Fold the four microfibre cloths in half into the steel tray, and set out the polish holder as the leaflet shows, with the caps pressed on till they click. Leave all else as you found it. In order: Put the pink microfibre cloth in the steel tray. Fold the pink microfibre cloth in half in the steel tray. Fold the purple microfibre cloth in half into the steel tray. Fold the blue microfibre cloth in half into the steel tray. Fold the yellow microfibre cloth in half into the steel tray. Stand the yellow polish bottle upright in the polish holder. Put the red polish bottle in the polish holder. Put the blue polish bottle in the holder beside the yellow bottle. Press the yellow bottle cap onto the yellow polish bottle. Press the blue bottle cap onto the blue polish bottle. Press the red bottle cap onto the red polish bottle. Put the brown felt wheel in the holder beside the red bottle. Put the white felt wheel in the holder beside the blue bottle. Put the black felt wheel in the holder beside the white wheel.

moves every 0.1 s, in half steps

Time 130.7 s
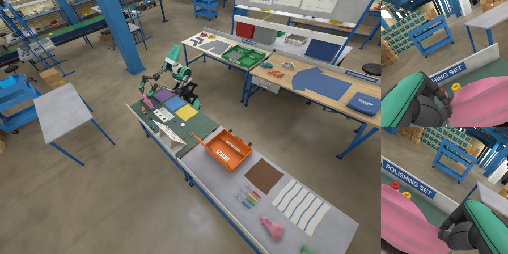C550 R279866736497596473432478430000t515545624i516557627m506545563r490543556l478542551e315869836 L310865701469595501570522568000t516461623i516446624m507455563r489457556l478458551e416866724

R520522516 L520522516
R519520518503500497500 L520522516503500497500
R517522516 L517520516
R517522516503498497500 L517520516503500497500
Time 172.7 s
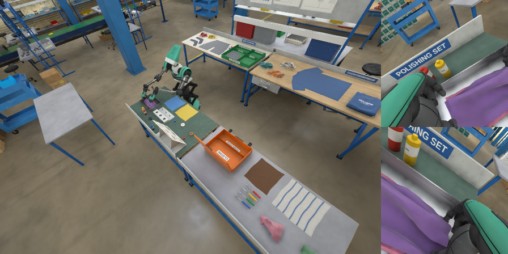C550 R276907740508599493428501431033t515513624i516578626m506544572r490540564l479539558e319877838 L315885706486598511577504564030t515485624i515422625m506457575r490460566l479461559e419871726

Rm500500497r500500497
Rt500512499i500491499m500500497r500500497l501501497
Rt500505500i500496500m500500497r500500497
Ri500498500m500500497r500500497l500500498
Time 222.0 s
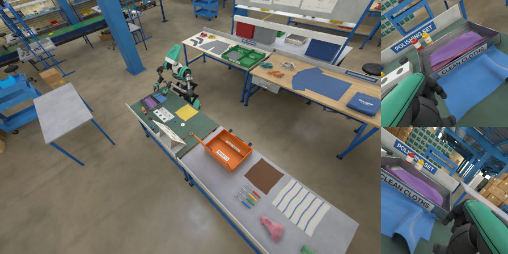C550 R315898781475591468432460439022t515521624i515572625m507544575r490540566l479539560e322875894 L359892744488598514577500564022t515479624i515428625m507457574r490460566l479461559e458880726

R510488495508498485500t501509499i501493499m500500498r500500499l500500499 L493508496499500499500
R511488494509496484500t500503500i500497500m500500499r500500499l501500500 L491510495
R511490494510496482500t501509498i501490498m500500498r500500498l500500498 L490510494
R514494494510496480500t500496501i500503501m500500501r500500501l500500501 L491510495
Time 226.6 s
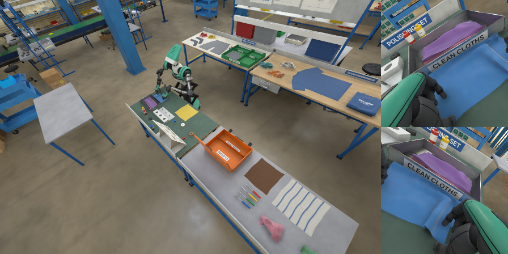C550 R325908775510598486428497431019t515523624i515571626m507543574r490540566l479539560e321880882 L354908742488598513577501564022t515479624i515427625m507457574r490460566l479461559e459883729

R500506500t500505500i500495500 Lt500495500i500504500
Ri500494500
Rt500506500i500493500 Lt500495500i500505500
Rt500507500i500493500 Lt500499500i500505500
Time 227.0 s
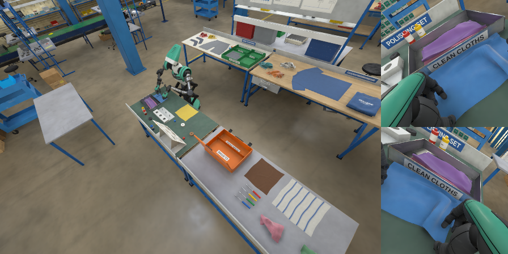C550 R325908776510598486428498431015t515524625i515565626m507543574r490540566l479539560e321880882 L354907742488598513577501564020t515478625i515429626m507457574r490460566l479461559e459883729

Rt500507499i500493499 Li500505500
Rt500508499i501493499 L499508499i500506500
Rt500509499i501494500 Li500507500
Li501507500
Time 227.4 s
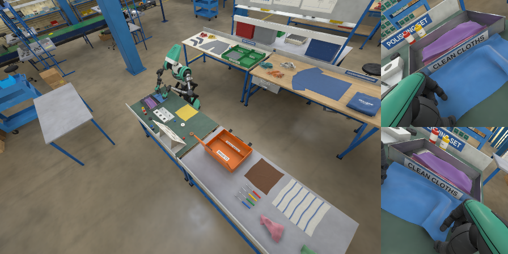C550 R325908776510598486428498431010t515526626i516558626m507543574r490540566l479539560e321880882 L354907742488598513577501564019t515478625i515432626m507457574r490460566l479461559e459883729

Rt500509499i500495500 Lt500493499i501508498
R497506497t500511499i500494500 Lt501485497i502516496m500500498r500499498l500499498
Ri501494500 L501508501t501478494i503522492m500500497r500500497l501500497
Rt500511499i501494499 Lt502479494i503517494m500500497r500500497l501500497
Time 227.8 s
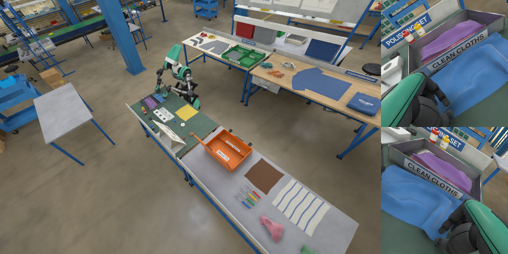C550 R325908776510598486428498431002t515530626i517552626m507543574r490540566l479539560e321880882 L355908742489598513577500564000t516464622i517449621m507456571r490460564l479461557e459883729

Rt500510498i501494498 Lt501485495m500500497r500500497l501499497
Rt500511499 Li501507497m500500497r500500497l501500498
Rt500510499 Lt501488496i501508497m500500497r500500497l500500498
Rt500509499 L499504499i501509497m500500497r500500497l500500498
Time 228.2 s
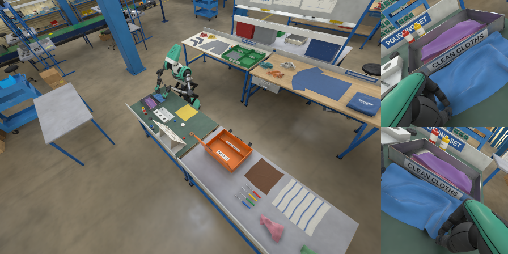C550 R325908776510598486428498431000t515536626i517548624m507543574r490540566l479539560e321880882 L354908742489598513577500564000t516463622i517449622m507456568r490460560l479461554e459883729

Rt500511498i500499500 L497506497t501487496i502510496m500500497l500500498
R497508497t500511498 Li502510496m500500497r500499498l500499498
Ri500501500 L499506499t501486496i502511496m500500497r500499498
Rt501515495i501493497m500500499r500500499l500500499 Lm500499498
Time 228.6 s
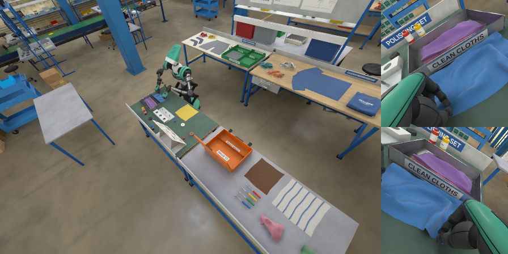C550 R325908776510598486428498431000t514538626i517549625m507543574r490540566l479539560e321880882 L354908742489598513577500564000t516464623i518449623m507456564r490459557l479460552e459883729

Rt502523492i503484493m500500497r500500497l501500497 Lt501485495m500499498r499499499l500499499
Rt503529489i504480490 L499508499t501484495i502512495
R496506499m500500497r500500497l501501497 Lr500499499l500499499
Ri503482491m500500497r500500497l501500497 Lr500499499
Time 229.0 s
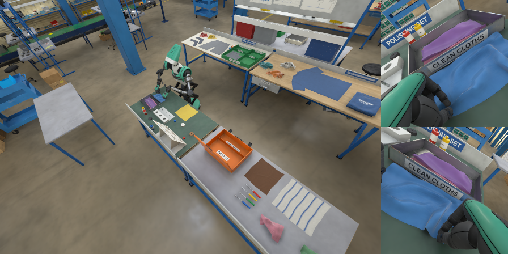C550 R325908776510598486428498431000t513539626i517547624m507544571r490540562l479539556e321880882 L354908742488598513577501564000t516464623i519450623m507455563r490458556l478459551e459883729

Rm500500497r500500497l500500498 Lt501483494i501513494r500498499
Rm500500497r500500497l500500498 L499506499
Ri503481491m500500497r500500497l500500498
Rm500500497l500501498
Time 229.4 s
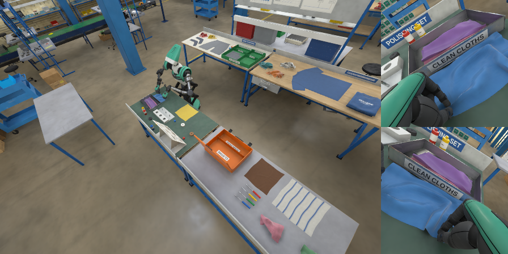C550 R325908776510598486428498431000t513540626i518548625m507544567r490540559l479539553e321880882 L354908742489598513577500564000t516464623i518450623m507455563r490457556l478458551e459883729

Rm500500497r500501498l500501498
Rt504527490m500500497
Rm500501498r499501499l500501499
Rr499501499l500501499
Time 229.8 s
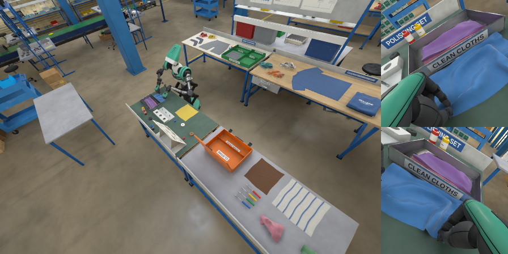C550 R325908775510598486428497431000t513540626i517548625m507544563r490541557l478541552e321880882 L354908742489598513577500564000t516464623i518450623m507455563r490457556l478458551e459883729

Rt504529490i504479490m500501499l500501499
Rr500501499
Rr500502499
hold
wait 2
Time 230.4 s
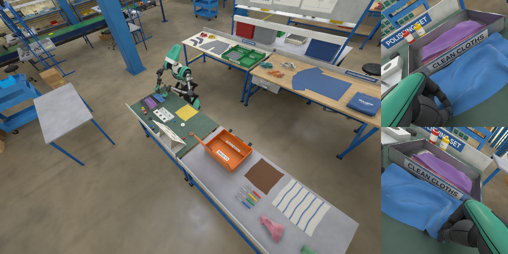C550 R325908775510598486428497431000t513540626i517548625m507546563r490543556l478542551e321880882 L354908742489598513577500564000t516464623i518450623m507455563r490457556l478458551e459883729

hold
hold
hold
L499506499
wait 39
R497502500503500500500t504527491
R497498500t503520494i502487494m500499501r500499501l500500501
R497492500t502501499i499505500m500499504r500500504l500499503
R499486499t502485500i497521501m500496508r500497508l501498507
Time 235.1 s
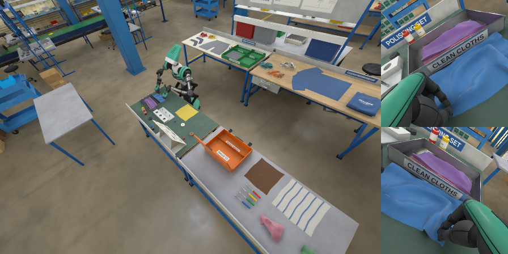C550 R325908775510599487428498431000t513542626i519550625m507545564r490542557l478541552e321880881 L354908742489598513577500564000t516464623i518450623m507455563r490457556l478458551e459883729

R499486499501502499500t502479499i497523500m500499507r500498505l501498504
R499488499t501482499i498518500m500500506r500499503
R493492496r500500502l500500502
R488494492m500500503l500500502
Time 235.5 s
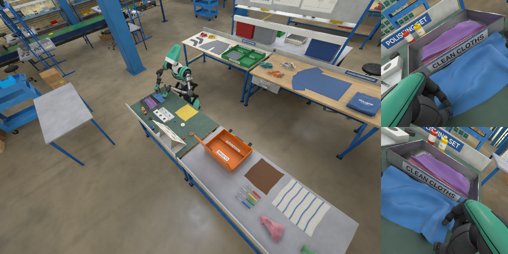C550 R324905775511599487427499431021t515522625i516572625m507544572r490541563l479539557e320880880 L354908742489598513577500564000t516464623i518450623m507455563r490457556l478458551e459883729

R485498490r500500502
R487500491r500500502l500500502
R490504494
R493510496
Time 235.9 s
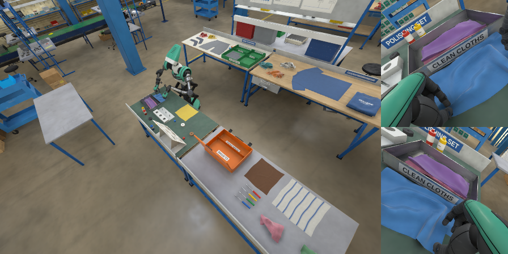C550 R321905774511599487427499431022t515521625i515573625m507543574r490540566l478539559e320880879 L354908742489598513577500564000t516464623i518450623m507455563r490457556l478458551e459883729

R497512497l501500500
R499510499
hold
hold
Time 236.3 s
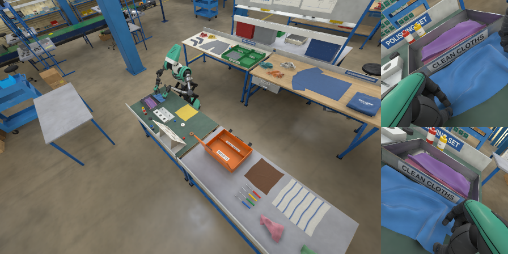C550 R321907773511599487427499431022t515521625i515573625m507543574r490540566l479539560e320880879 L354908742489598513577500564000t516464623i518450623m507455563r490457556l478458551e459883729

hold
R500504500
R500510500
R500516497
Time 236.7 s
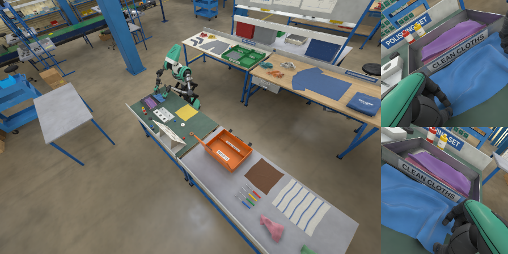C550 R321908773511599487427499431022t515521625i515573625m507543574r490540566l479539560e320880879 L354908742489598513577500564000t516464623i518450623m507455563r490457556l478458551e459883729

R500516497
R501516499
R500514500
R499510499
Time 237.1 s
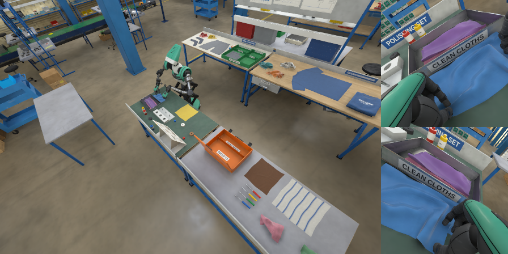C550 R321908773511599487427499431022t515521624i515573625m507543574r490540566l479539560e321880879 L354908742489598513577500564000t516463623i518450623m507455563r490457556l478458551e459883729

hold
R499508499t501501500
R500508500
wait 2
Ri499500501
hold
Rt501506500i500496500
Rt500505500i500494500
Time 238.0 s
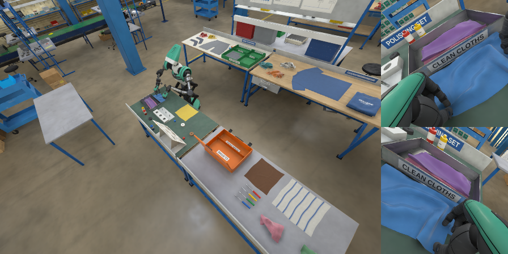C550 R321908773510599486427498431020t515523625i515572626m507543574r490540566l479539560e320880879 L354908742489598513577500564000t516464623i518450623m507455563r490457556l478458551e459883729

R500508500t500505500i500493500
Rt500506500
Rt500505500i501498499
R500508503t500505500
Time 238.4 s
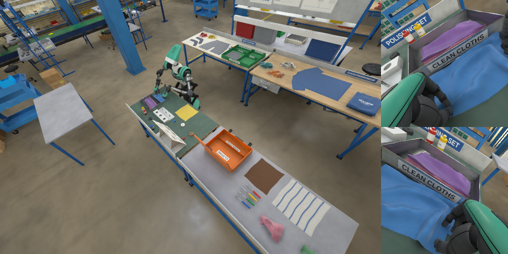C550 R321908773510599486427498431014t515528625i515571626m507543574r490540566l479539560e320880879 L354908742489598513577500564000t516464623i518450623m507455563r490457556l478458551e459883729

Rt500505499
R500508500t499505500i500499500
Rt499505500
Rt500505500
Rt500507499
Rt500504499i500497500
Rt500511497i501490498m500500499r500500499l500500499
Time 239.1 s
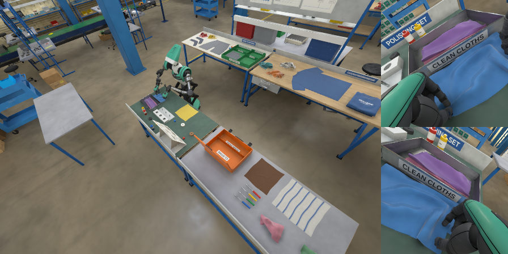C550 R321908773511599487427499431010t516532625i515571626m507543574r490540566l479539559e320880879 L354908742489598513577500564000t516464623i518450623m507455563r490457556l478458551e459883729

Rt501519494i502482496m500500497r500500497l500500497
R500506500t502520492i503479493
Ri502484495m500500497r500500497l501500497
R500504500t501510496m500500497r500500497l501501498
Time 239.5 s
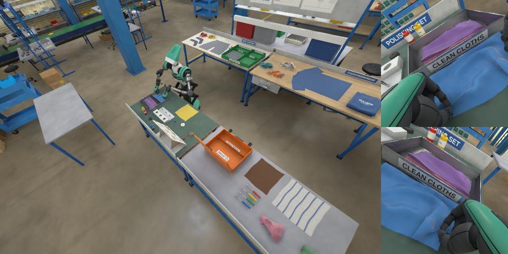C550 R321909773511599487427499431000t516545621i516559623m507544570r490540562l479539556e321881879 L354908742489598513577500564000t516464623i518450623m507455563r490457556l478458551e459883729

R499506499m500500497l501501498
Rm500500497r500500497l500500498
R500508500t501511496i502489496m500500497l500500498
Ri502488496m500500497r500501497l500500498
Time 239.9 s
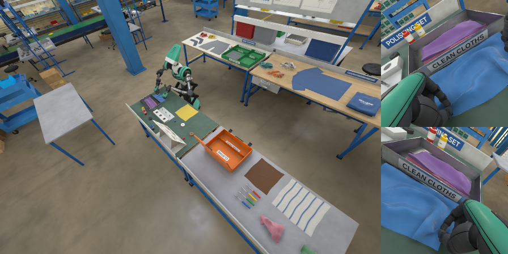C550 R321909773510599487427498431000t516545621i516559623m507544567r490540559l479540554e321881879 L354908742489598513577500564000t516464623i518450623m507455563r490457556l478458551e459883729

Rm500500497l500501498
Rt501511496m500500497r500501498
Rt501512495m500501498r500501498l500501499
Ri502487495l500501499
Rr499501499
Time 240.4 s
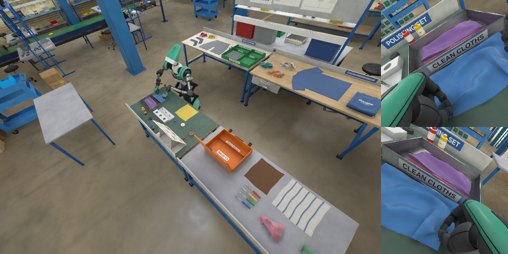C550 R321909773510599487427498431000t516545622i516559624m507545563r490542556l478542551e321881879 L354908742489598513577500564000t516464623i518450623m507455563r490457556l478458551e459883729

Rr499501499
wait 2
R499504499 L499502499
R497498500 L500496497
R497488500 L498486496
R497478500500498500500 L500476497i502514494
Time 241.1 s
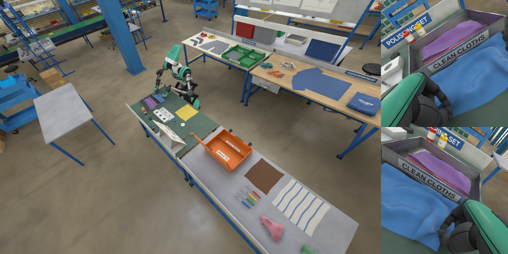C550 R321908773511599487427499431000t516545622i516559624m507545563r490542556l478542551e320880879 L354907741489599513577500564000t516463623i518449623m507455563r490457556l478458551e459883728

R499472501 L499472499499502501500
R497470503499498501500 L500470497
R496470502499496501500 L498470496499504501500t501482494i502514494
R494472500 L498470496499504501500
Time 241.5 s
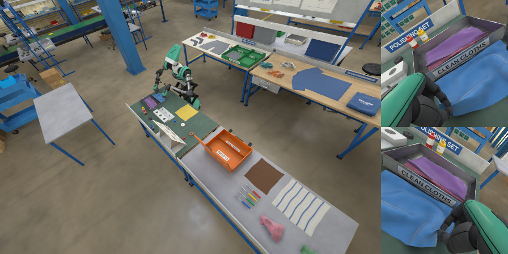C550 R320902773510599487429498430000t516545622i516559624m507545563r490542556l478542551e319879879 L354900741488598513578502562000t516463624i518450624m507455563r490457556l478458551e457881727

R493472502499496501500 L498472493499502501500i502515493
R495474503 L497474495499502501500t502482493
R496480502 L498480496i502516493
R497488500 L499488499t501482493
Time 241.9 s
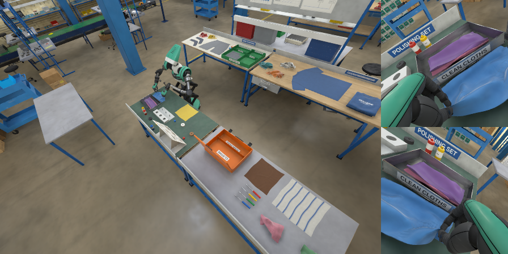C550 R319897774510599486430497429000t516545622i516559624m507545563r490542556l478542551e317877878 L353895740487599512579503561000t516463624i518450624m507455563r490457556l478458551e456880726

hold
R500498500499498499500 Lt502481493i503516493
hold
R500500500500500500500
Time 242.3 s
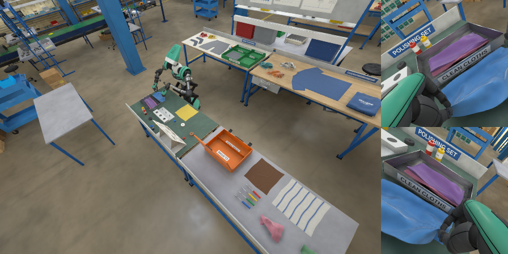C550 R319896774511598486431497428000t516545622i516559624m507545563r490543556l478542551e317877879 L353895740487599512579503561000t515464624i517451624m507455563r490457556l478458551e455880726

Lt502480492
R500498500 L501498499499500501500
R499492501499500501500 L500492497
R499484501 L499482499499500501500
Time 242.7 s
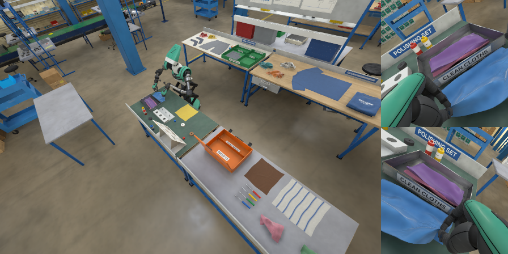C550 R319895774510598486430497428000t516545622i516559624m507545563r490542556l478542551e317877878 L353894739487598511579504561000t515464624i517451624m507455563r490457556l478458551e456880726

R497470500496500504500 L496466496496500504500
R494458498495500506500 L494452492496500507500
R491450498495500506500 L494446489496500507500
R491448498495500506500 L494444489495500506500
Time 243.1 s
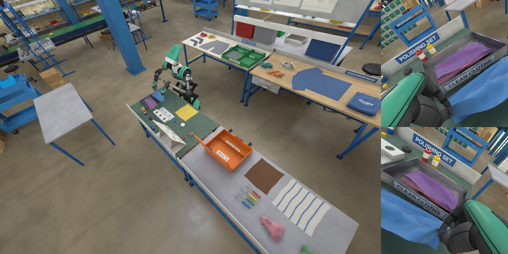C550 R317887773506598482431492428000t516545622i516559624m507545563r490543556l478542551e316875877 L352885738483598509579508561000t515464624i517451624m507455563r490457556l478458551e453878724

R491448498493502507500 L491444489493500507500
R490448496492502506500e487482491 L491444489495500509500
R490448494492500506500 L489444488495500509500
R490448494493500507500 L489444488493500507500e479478487
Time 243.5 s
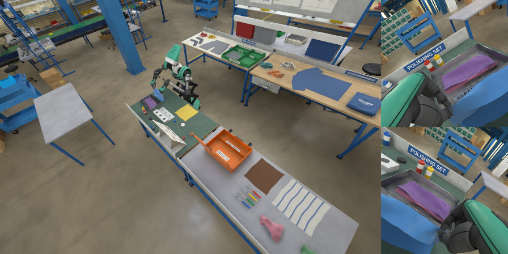C550 R315876772502597477431484430000t516545622i516559624m507545563r490543556l478542551e313872875 L350873735477597504578516560000t515464624i517451624m507455563r490457556l478458551e449875722

R490448494493500507500 L489444488493500507500
R488448495493500507500 L489444488495500509500
R487448494493500507500 L487446488495500509500
R487448491492500506500 L487446488492500509500
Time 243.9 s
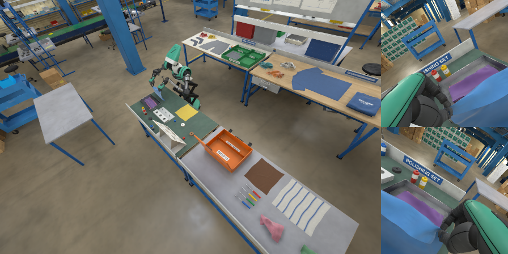C550 R312865771496596472432477431000t516545622i516559624m507545563r490543556l478542551e311868872 L347861732471596500577523560000t515464624i517451624m507455563r490457556l478458551e444871719

R485448490492500506500 L486444485492500509500
R485450490492500509500 L486444485495500509500
R485450490492500509500 L485448487495500509500
R485454490493500507500 L487452488493500507500
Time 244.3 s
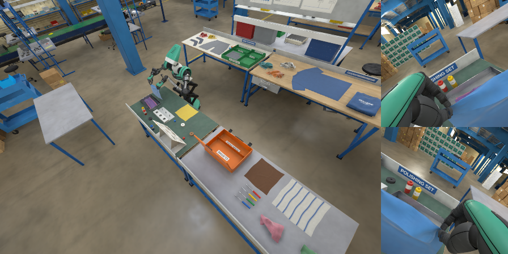C550 R309854768491594467433469432000t516545622i516559624m507545563r490543556l478542551e309865868 L344849729466594496575530558000t515464624i517451624m507455563r490457556l478458551e439867718

R488466492493500505500 L491464489495500506500
R493478496 L494476492496500504500
R499488499499500501500
hold
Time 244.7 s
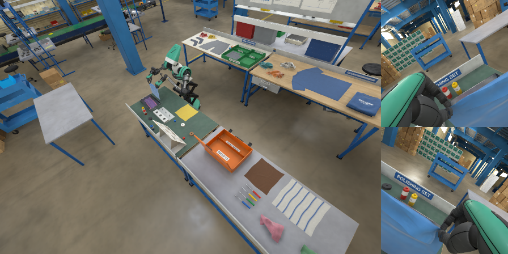C550 R307848767489593464434466433000t516545622i516559624m507545563r490543556l478542551e308864866 L342844727463593493574535557000t515464624i517451624m507455563r490457556l478458551e437865717

R500500500
hold
hold
hold
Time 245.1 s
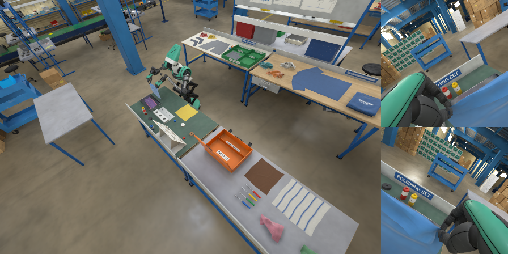C550 R307848767489593464434466433000t516545622i516559624m507545563r490543556l478542551e308864866 L342844727463592493574535557000t515464624i517451624m507455563r490457556l478458551e437865717

hold
hold
hold
hold
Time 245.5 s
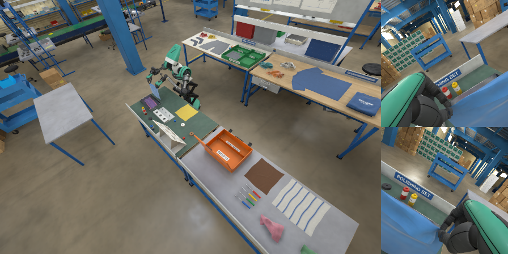C550 R307848767489593464434466433000t516545622i516559624m507545563r490543556l478542551e308864866 L342844727463592493574535557000t515464624i517451624m507455563r490457556l478458551e437865717

hold
hold
hold
hold
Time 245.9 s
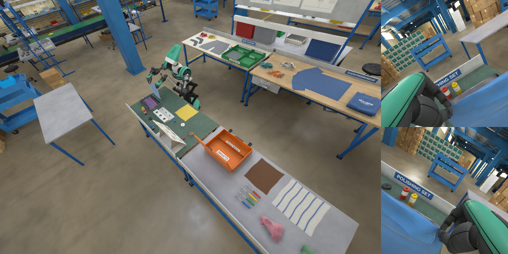C550 R307848767489593464434466433000t516545622i516559624m507545563r490543556l478542551e308864866 L342844727463592493574535557000t515464624i517451624m507455563r490457556l478458551e437865717

hold
hold
hold
hold
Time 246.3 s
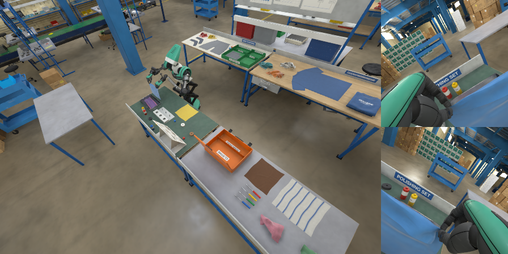C550 R307848767489593464434466433000t516545622i516559624m507545563r490543556l478542551e308864866 L342844727463592493574535557000t515464624i517451624m507455563r490457556l478458551e437865717

hold
hold
hold
hold
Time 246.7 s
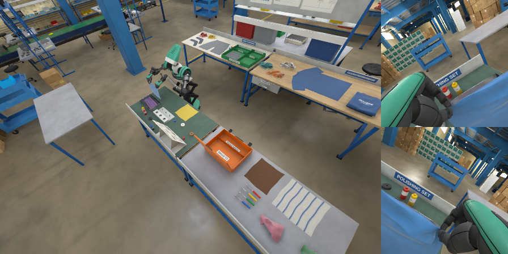C550 R307848767489593464434466433000t516545622i516559624m507545563r490543556l478542551e308864866 L342844727463592493574535557000t515464624i517451624m507455563r490457556l478458551e437865717

hold
hold
hold
R503506500 L501502501
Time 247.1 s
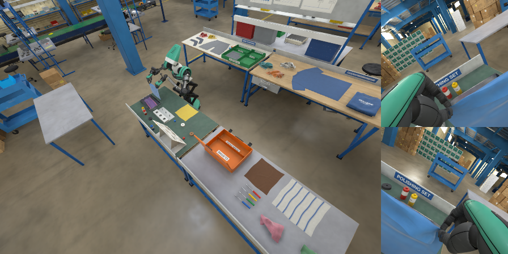C550 R307848767489593464434466433000t516545622i516559624m507545563r490543556l478542551e308864866 L342844727463592493574535557000t515464624i517451624m507455563r490457556l478458551e437865717

R504514501501500499500 L503506503501500499500
R509526502504500496500 L506514505503500497500
R513536503505500494500 L510522506504500496500
R516544506505500494500 L513528509504500496500
